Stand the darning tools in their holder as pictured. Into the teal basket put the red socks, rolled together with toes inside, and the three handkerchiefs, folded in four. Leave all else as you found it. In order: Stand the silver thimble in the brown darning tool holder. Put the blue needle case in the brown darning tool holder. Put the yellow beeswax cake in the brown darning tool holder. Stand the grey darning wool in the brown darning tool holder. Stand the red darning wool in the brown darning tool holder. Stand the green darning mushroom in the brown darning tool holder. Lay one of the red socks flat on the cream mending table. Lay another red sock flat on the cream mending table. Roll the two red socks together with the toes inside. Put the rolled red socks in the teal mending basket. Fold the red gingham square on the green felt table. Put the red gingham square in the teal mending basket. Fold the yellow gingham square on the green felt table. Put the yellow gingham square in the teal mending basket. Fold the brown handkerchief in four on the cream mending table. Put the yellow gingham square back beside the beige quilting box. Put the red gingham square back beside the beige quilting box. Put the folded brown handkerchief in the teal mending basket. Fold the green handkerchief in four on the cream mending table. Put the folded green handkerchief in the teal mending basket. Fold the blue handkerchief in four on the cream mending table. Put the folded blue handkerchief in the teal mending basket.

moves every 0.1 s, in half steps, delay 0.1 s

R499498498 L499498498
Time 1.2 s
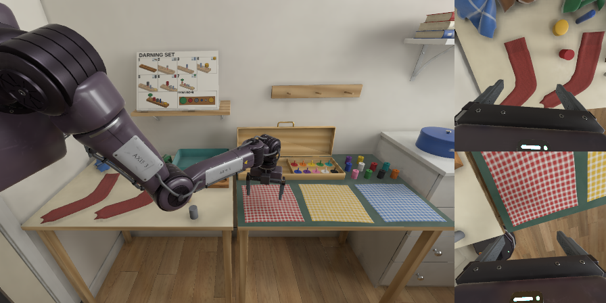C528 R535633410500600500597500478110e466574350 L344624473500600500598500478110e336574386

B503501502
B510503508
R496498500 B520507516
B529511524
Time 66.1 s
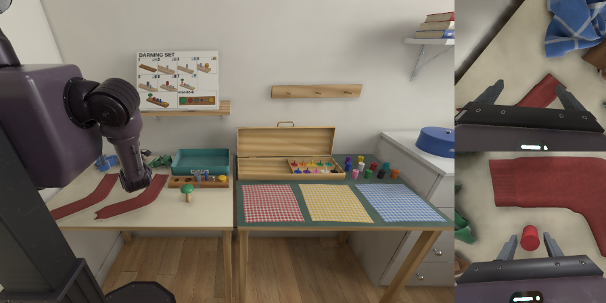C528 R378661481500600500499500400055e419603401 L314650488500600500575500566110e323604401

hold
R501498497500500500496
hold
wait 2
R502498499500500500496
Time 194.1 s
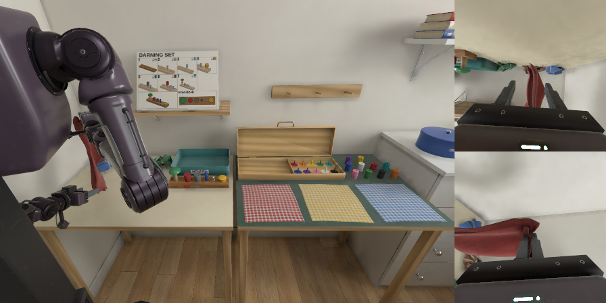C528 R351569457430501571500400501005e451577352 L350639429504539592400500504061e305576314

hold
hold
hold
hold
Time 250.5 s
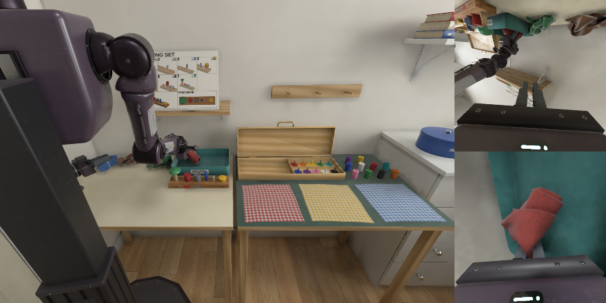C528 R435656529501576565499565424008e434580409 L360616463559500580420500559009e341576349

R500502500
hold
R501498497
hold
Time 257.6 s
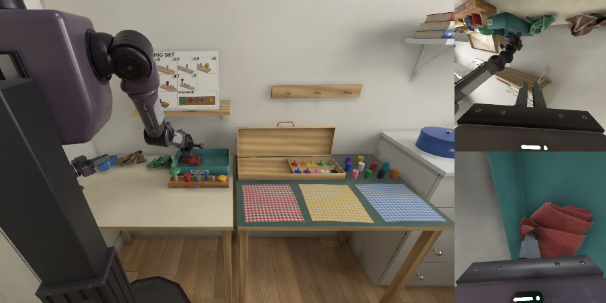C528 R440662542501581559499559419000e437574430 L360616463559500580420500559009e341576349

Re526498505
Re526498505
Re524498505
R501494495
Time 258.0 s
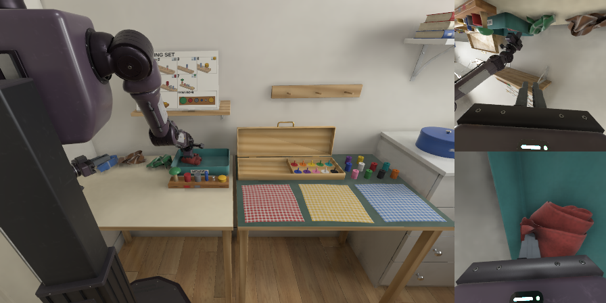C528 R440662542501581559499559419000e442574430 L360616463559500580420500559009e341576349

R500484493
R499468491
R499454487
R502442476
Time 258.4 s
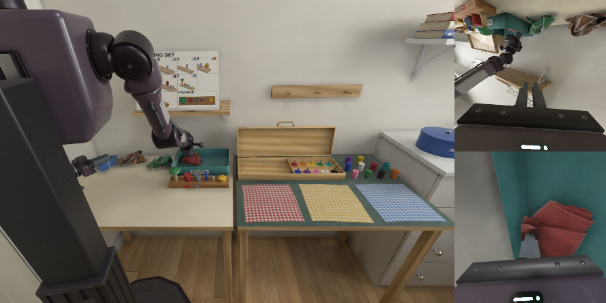C528 R440659541501581559499559419000e444575426 L360616463559500580420500559009e341576349

R504436463e516518444
R507446461497500499500
R507456465496500500500
R511458463495500499500
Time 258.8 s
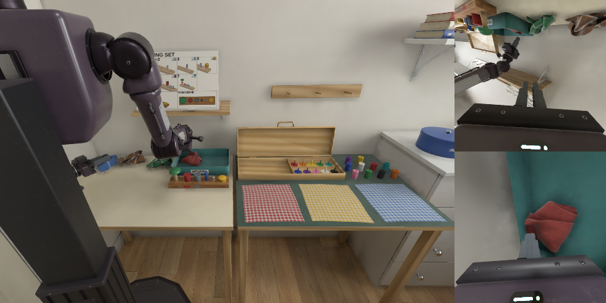C528 R441646534501581558499558419000e447579414 L360616463560500580420500560009e341576349

R513454455493500500500
R518450448493500500500
R520448444491500501500
R524450439491500501500
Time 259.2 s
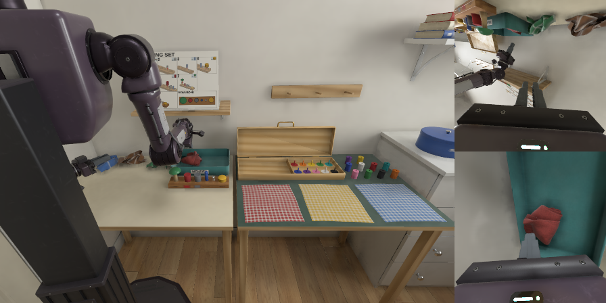C528 R444637525501584554499554416000e448581405 L360616463559500580420500559009e341576349

R528450437491500501500
R531454438491500501500e487502461
R532458440491500501500
R534464443491500501500
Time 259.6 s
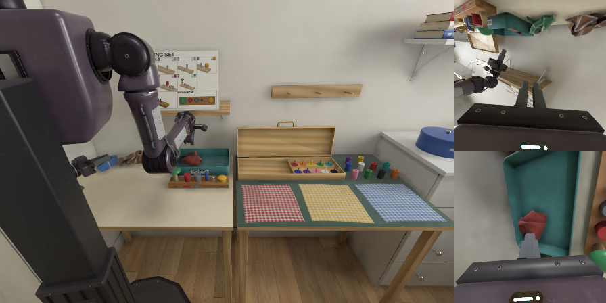C528 R451626512501587549499549413000e446581395 L360616463559500580420500559009e341576349

R533468446491500501500
R526472454493500500500
R523478463496500500500
R513488478497500499500
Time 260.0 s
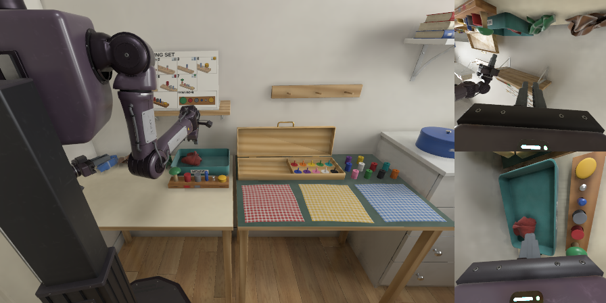C528 R458619500501590544499544410000e437581390 L360616463559500580420500559009e341576349

hold
R501500497
hold
hold
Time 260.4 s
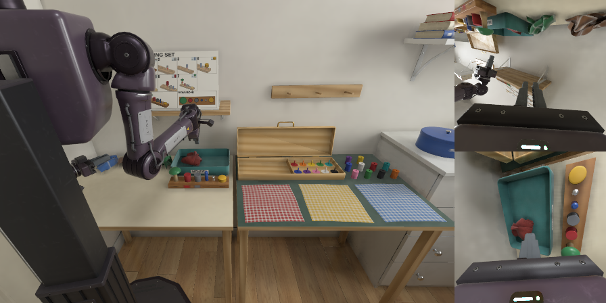C528 R459617498501590543499543410000e435581390 L360616463559500580420500559009e341576349

B496495500
B489487500
B481477501
B474468501
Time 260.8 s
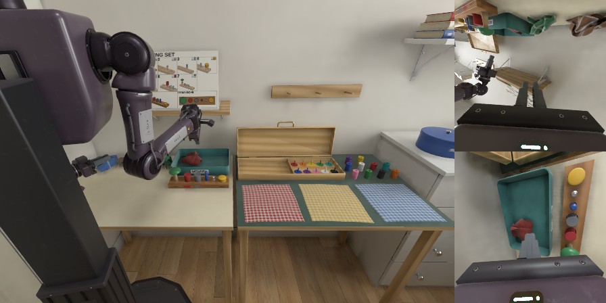C528 R461617497501591542499542409000e438581388 L361616462559500580420501559009e344576347

B469461501
B465456501
B461452501
B460451501
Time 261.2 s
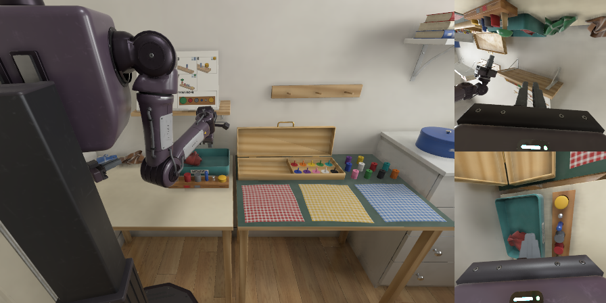C528 R480617486501590543499543410000e455581378 L381616451559500581419500559009e363576337

B460451501
B462453501
B465457501
B470463501
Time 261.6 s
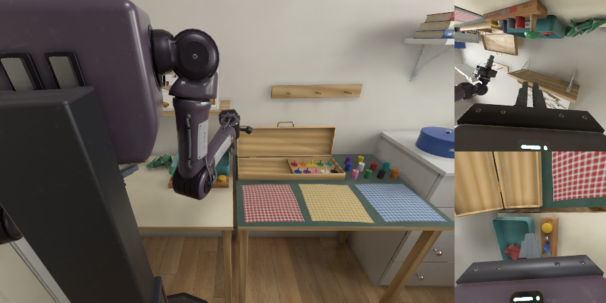C528 R504617474500591543499543409000e480581365 L405616438559500581419500559009e387576324

B476470501
B483478501
B490488501
B496495500
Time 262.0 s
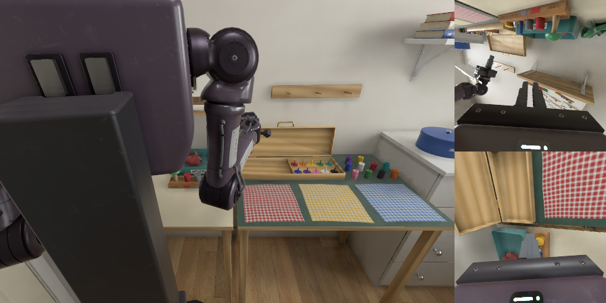C528 R520617465500590543500543410000e496581357 L421616430559500581419500559009e402576316

B499494500
B498488500
B496479500
B495471500
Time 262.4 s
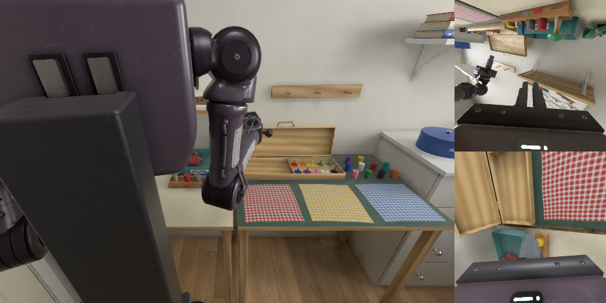C528 R521617465501591542500542409000e500581357 L422616430559500581419501559009e406576315

B494464500
B492458500
B491453500
B491448500
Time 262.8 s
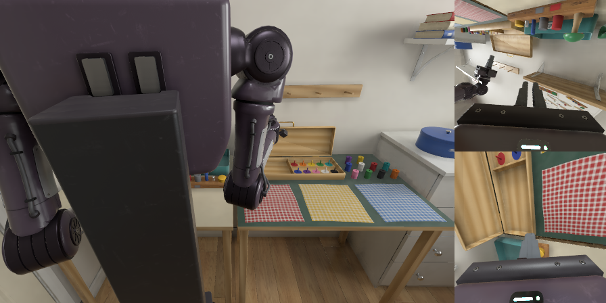C528 R538617465500590543500543410000e515581357 L439616430559500581419500559009e422576315

B490445500
B490442500
B489440500
B489438500
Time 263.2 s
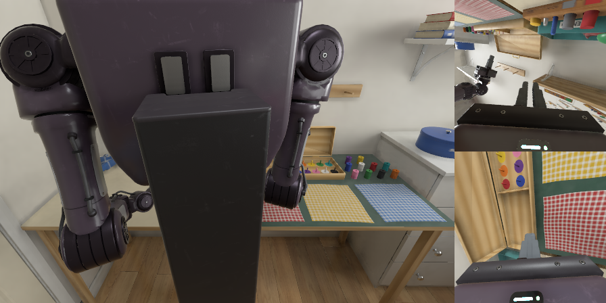C528 R562617466501591542500542409000e539581358 L463616430559500581419501559009e446576316

B489438500
B489439500
B489441500
B490445500
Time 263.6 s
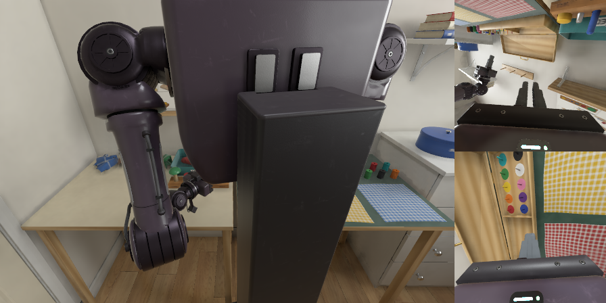C528 R590617467500591542500542409000e567581358 L491616431559500581419500559009e473576317

B491448500
B492453501
B493458501
B494465500
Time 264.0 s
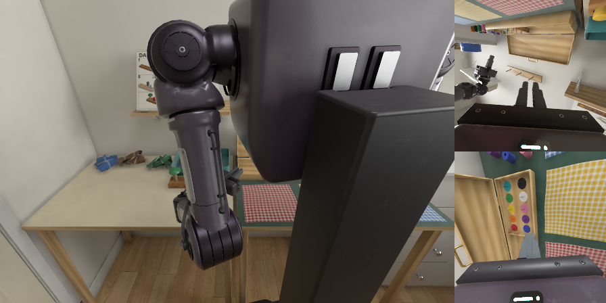C528 R614617467500591543500543409000e590581359 L515616431559500581419500559009e497576317

B495471500
B496478500
B497486500
B499494500
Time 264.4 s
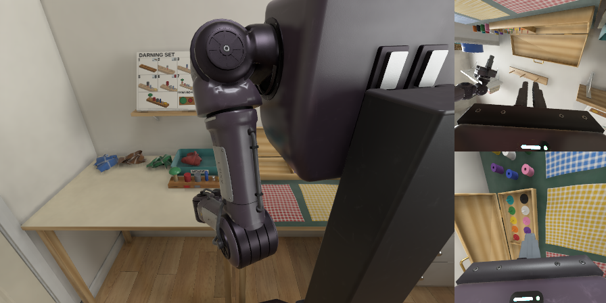C528 R627617468500591542500542409000e604581359 L528616432558500581419500558009e510576317

hold
hold
hold
hold
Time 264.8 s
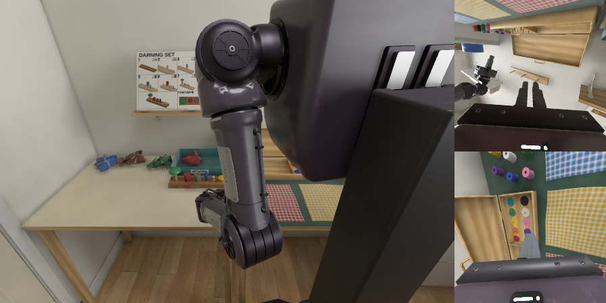C528 R628617468500591542500542409000e605581359 L529616432558500581419501558009e512576317

hold
hold
hold
hold
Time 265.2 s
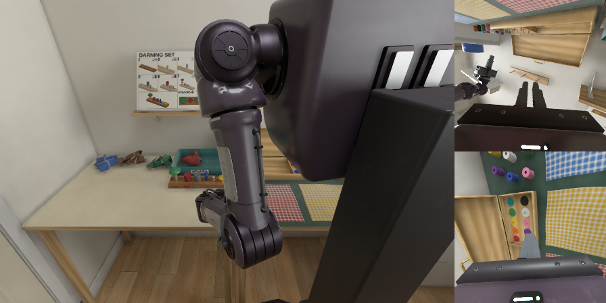C528 R629617468500591543500543409000e605581359 L529616432559500581419500559009e512576317

hold
hold
L502500499502500503500
L504502502503502510500
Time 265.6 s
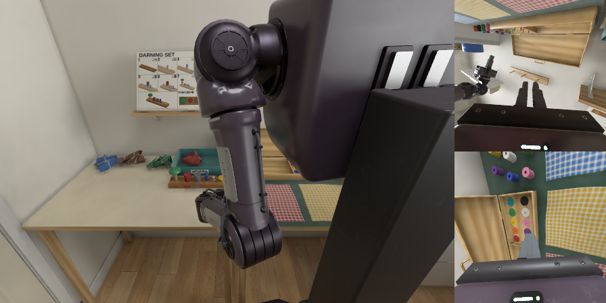C528 R628617468500591542500542409000e605581359 L529616432559500581419500559009e512576317

L506504506504502514500
L505506509506502518500e501504509
L506508510509504523500e502504511
L507510512510504529500e498504513
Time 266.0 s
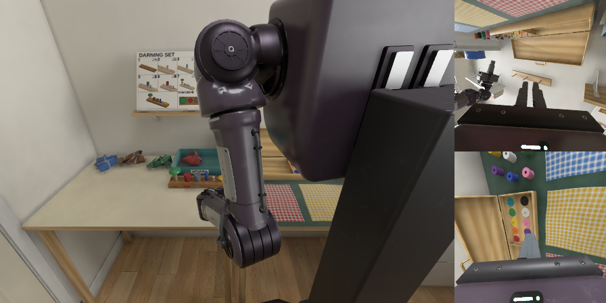C528 R628617468500591542500542409000e605581359 L530617433559503580420491559009e512576318

L508512514512506532500e498504513
L510514517512508537500e497506515
L511516519514510540500e496506516
L511516519518510545500e496506516
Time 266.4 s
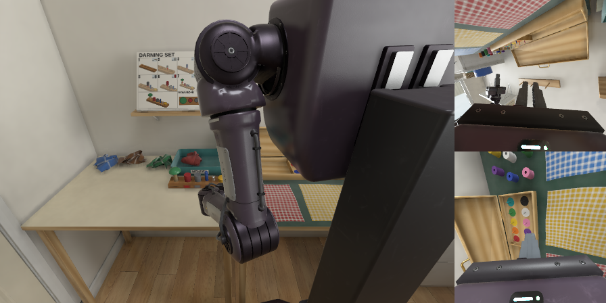C528 R628617468500591542500542409000e605581359 L532620437561511578428467561009e511577321

L509518520518512550500e497506518
L509518523519516552500e496506521
L510518524521518555500e495506524
L507518524522520557500e495506524
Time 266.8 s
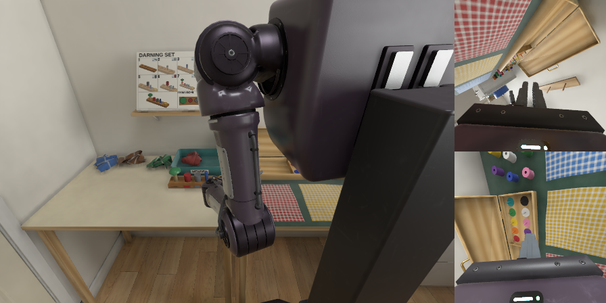C528 R628617468500591543500543409000e605581359 L535624442563523574453436560009e510578325

L506518522521524559500e495506524
L503518524523526563500e495506526
L503518524523530563500e496506528
L502516522523534563500e496506528
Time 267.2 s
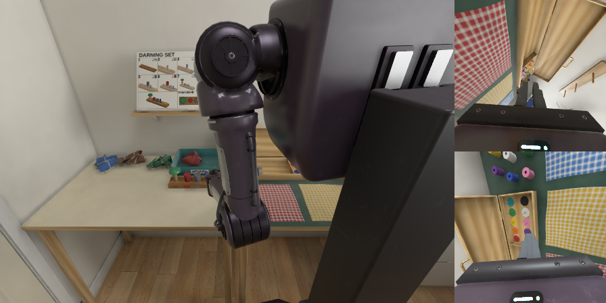C528 R628617468500591542500542409000e605581359 L536628448561539569498414551009e509580330

L499514522524536565500e496506528
L494514522524538565500e494504529
L493510520521542564500e495502531
L491508517520546565500e495502531
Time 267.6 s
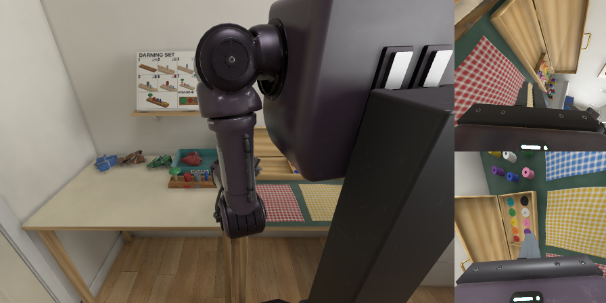C528 R628617468500591542500542409000e605581359 L536632453555556562551419528009e508581336

L487506517519548563500e495502531
L477504520519544561500e494502529
L469502523517540557500e494502525
L470500520514538555500e495502524
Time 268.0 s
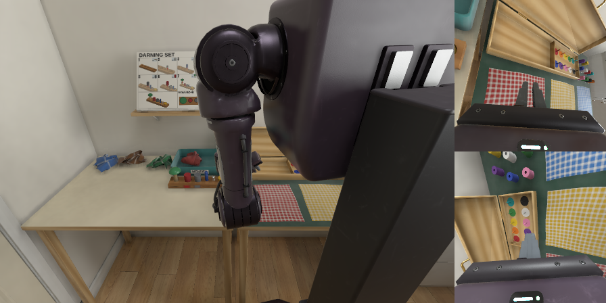C528 R628617468500591542500542409000e605581359 L533634458544572554587451494009e507581342

L469496518511538554500e495500524
L470492513507540552500e494500522
L471490510503542549500e494500525
L474490506501542546500e494498525
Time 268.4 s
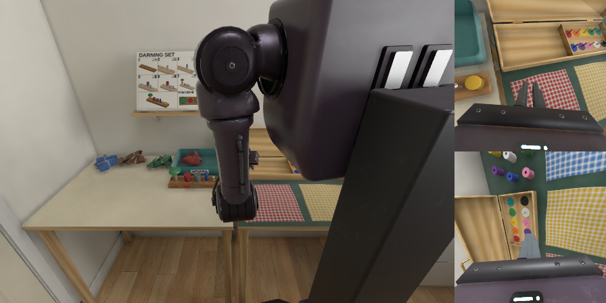C528 R628617468500591543500543409000e605581359 L526634462528582549593490464009e506581347

L476488503498542540500e494498522
L478488499496542537500e494498522
L480486498495540535500e493498520
L484484496495540531500e493498520
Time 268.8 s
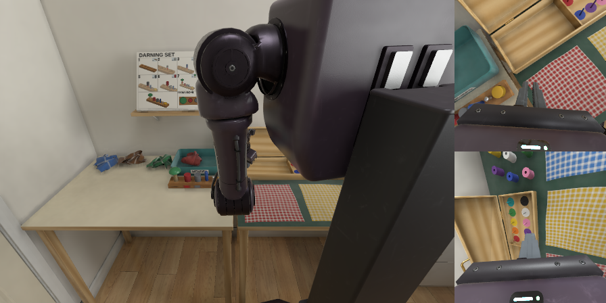C528 R628617468500591542500542409000e605581359 L521631464516590541575516436009e505581351

L487484494493540527500e493498520
L488486491491538524500e495498519
L489484490492536521500e495498519
L494484490491534519500e497498518
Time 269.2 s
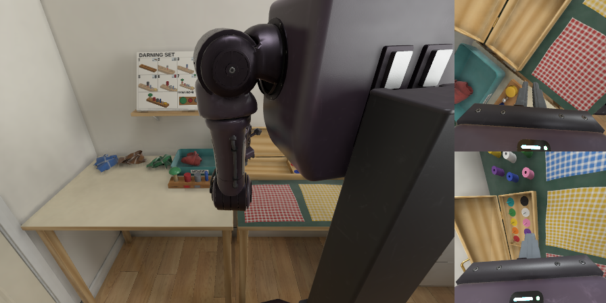C528 R628617468500591542500542409000e605581359 L518628463507594533548525416009e504581355

L496486489491532517500e497498518
L497486490491530512500e496496516
L496486489492526510500e496496514
L497488488493524509500e498498513
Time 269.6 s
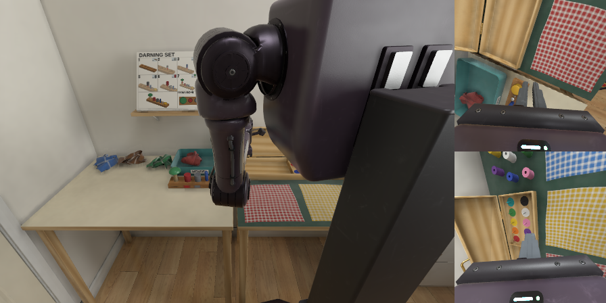C528 R628617468500591543500543409000e605581359 L517625461503597525523524406009e503580358

L501490490493522509500
L500490493494518506500
L499492491495514503500
L500494493497512502500
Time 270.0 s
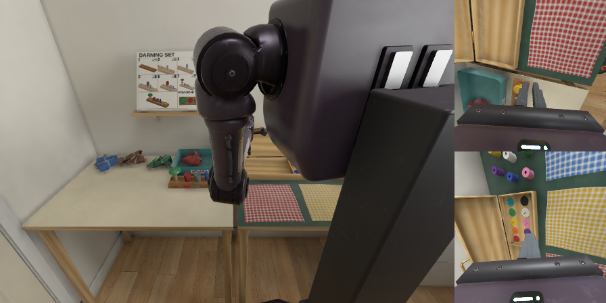C528 R628617468500591542500542409000e605581359 L517623459500598520506520402009e502580359

L499496494497508502500
L500496496498504501500
L500498496500502500500
hold
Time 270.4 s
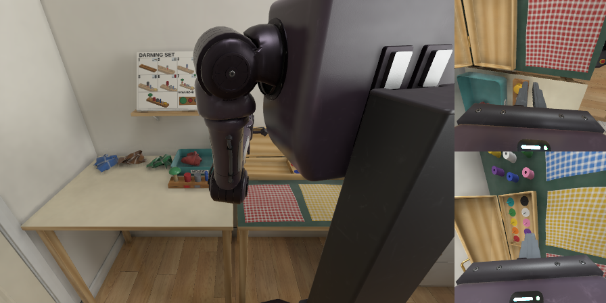C528 R628617468500591542500542409000e605581359 L517622458500598517499517402009e502580360

L499498498
hold
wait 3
R499498498500498500500
R496498500501494497500
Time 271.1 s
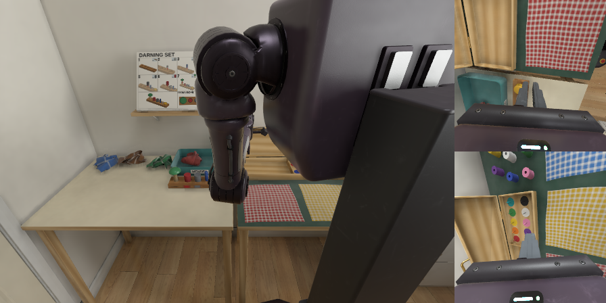C528 R628617468500591542500542409000e605581359 L517622458500598517499517402009e502580360

R491496501500490496500
R489496502499484494500e505500504
R486496504499478491500e503500505
R482496506500474488500e508502505
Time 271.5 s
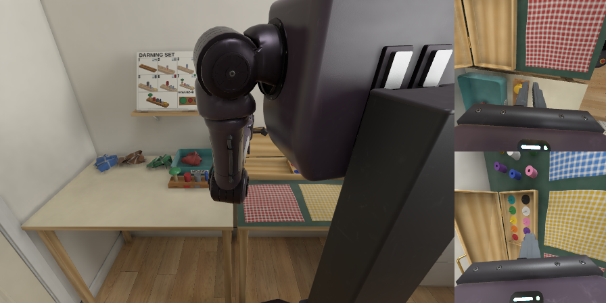C528 R627617468500591542508542410000e606581360 L517622458500598517499517402009e502580360

R478496506499470487500e509502507
R474494506498464485500e510502508
R474494506499460482500e511502510
R472496507498454480500e511502510
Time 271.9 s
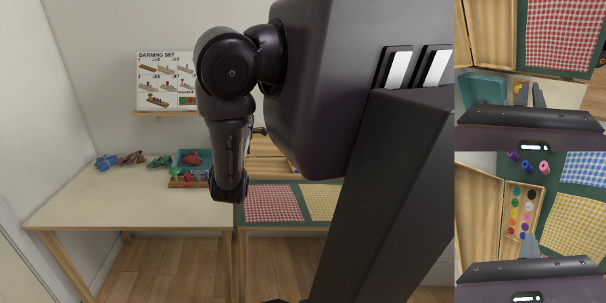C528 R622617470499591541533539414000e607581360 L517622458500598517499517402009e502580360

R466496506498450480500e511500510
R464494505497448479500e511500510
R463496503496444477500e511502510
R461498500497440476500
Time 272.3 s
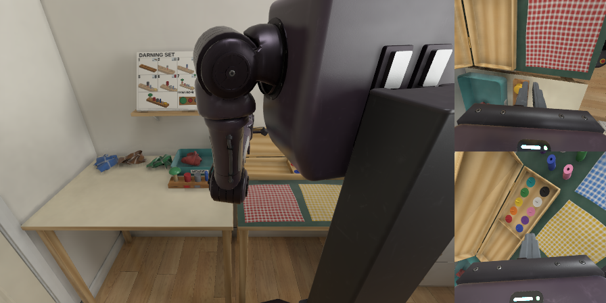C528 R616616472499592539567530432000e609581362 L517622458500598517499517402009e502580360

R460498498497438476500
R460500496496436477500
R458500495496436477500e504500511
R456500493496434477500
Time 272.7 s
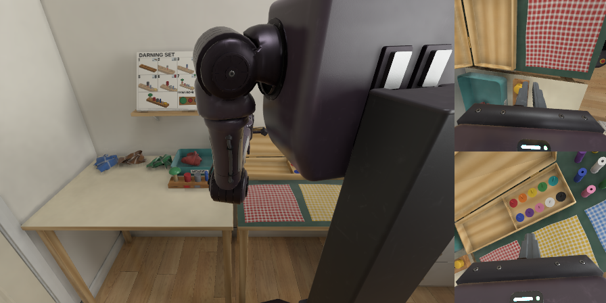C528 R607616472498594535595513471000e612581364 L517622458500598517499517402009e502580360

R455502487495430475500
R460502487496432477500
R460504484495434480500
R462506483495434480500
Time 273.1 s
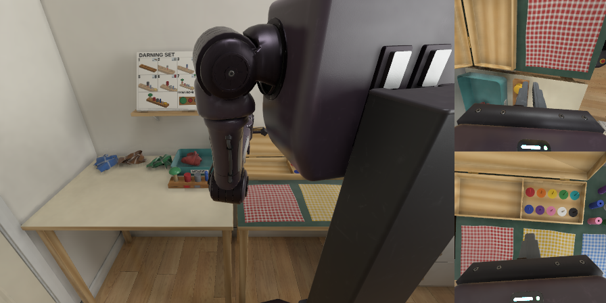C528 R598617471498595531598495521000e614581366 L517622458500598517499517402009e502580360

R464506482496436481500e512500512
R466506478494438482500e513500511
R465508472493434481500e513498511
R470508476495440484500e511498510
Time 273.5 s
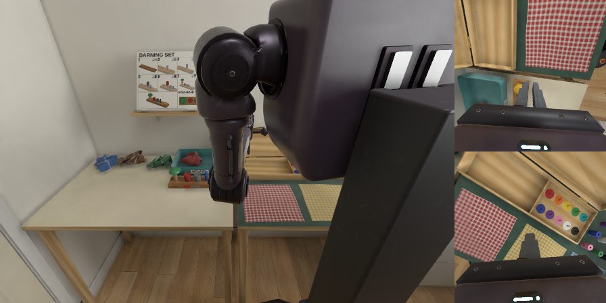C528 R590618467498597526576485564000e616581367 L517622458500598517499517402009e502580360

R473506479496446486500e509500511
R476506479495450487500e508500509
R481506479496454489500e505498509
R483508480497460490500e504498507
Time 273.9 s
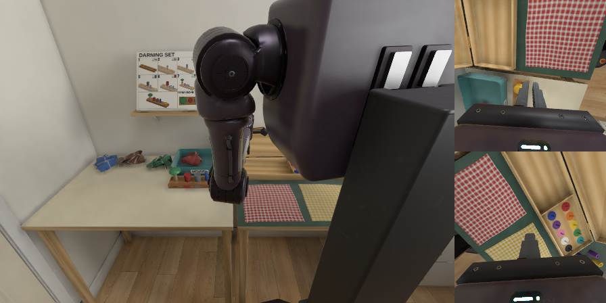C528 R584620463499598522541481589000e619581368 L517622458500598517499517402009e502580360

R484506481497464490500e504500507
R485504483496468493500e502500508
R489504486497476495500
R493504488497482495500
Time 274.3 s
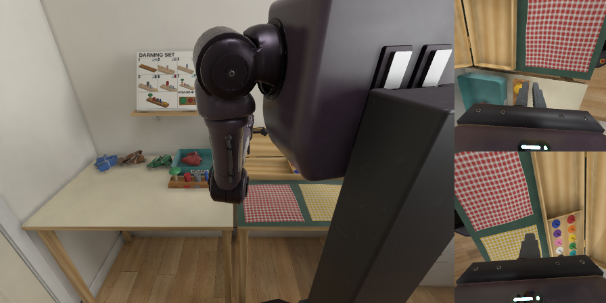C528 R581622459500598519513481597000e620581369 L517622458500598517499517402009e502580360

R495502491498486497500
R497500495499492498500
hold
hold
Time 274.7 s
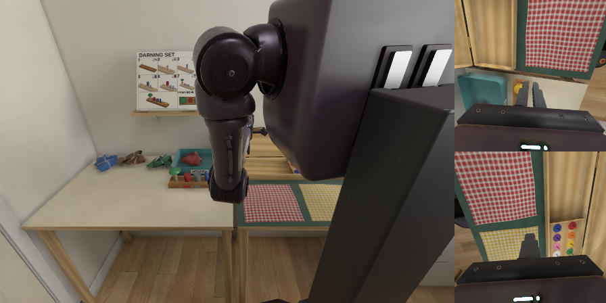C528 R580622457500599517502483599000e620581369 L517622458500598517499517402009e502580360

hold
R499506498e498510504 L499508498e500508507
R499522498e498526504 L499524498e500524507
R501538497e498538504 L501538497e500538504
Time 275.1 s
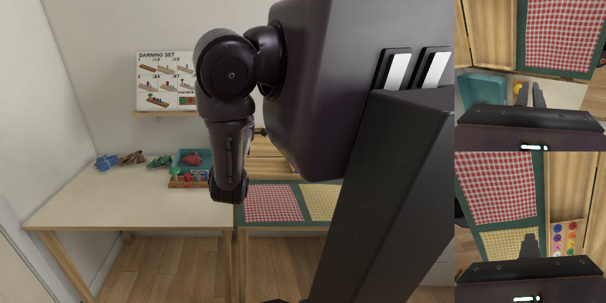C528 R580624457500599517502483599000e620582370 L517624458501598517499517402009e502580360

R501546497e496542500 L501546497e501542502
R499548498e496542500 L499548498e501540502
R499544498e497540502 L499542498e500540504
R499530498e500540504 L501530497e499540505
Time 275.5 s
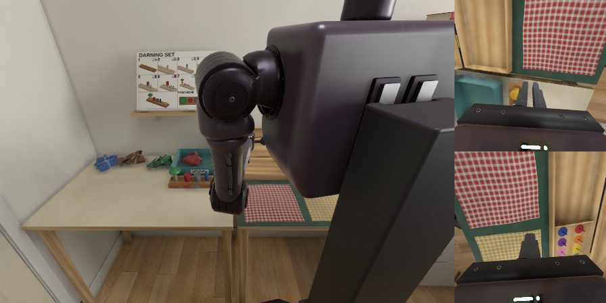C528 R580634457500599517502483599000e620590369 L517634458500598517499517402009e502589360

R501512497e501526506 L501514497e499526505
Re500508504
hold
hold
